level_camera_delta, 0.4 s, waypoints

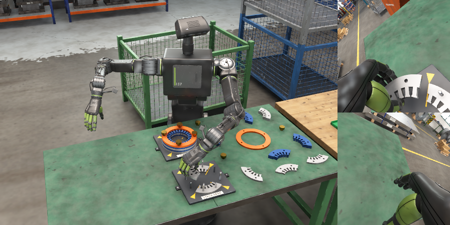R -405 1050 1577, 1 100 0, -25 0 -97, 96, tips 15 -12 123, 21 106 124, 4 106 125, -13 107 122, -28 104 102. L 86 1109 1257, -2 100 6, 96 0 29, 42, tips 16 -18 124, 21 -75 126, 3 -75 125, -13 -72 122, -28 -71 109. Base. Camera 1217, -1 53 85, 100 1 0

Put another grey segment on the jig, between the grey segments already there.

R501499500 L497510498500500500485t499477494i500514498m500506498r500504499l500500500
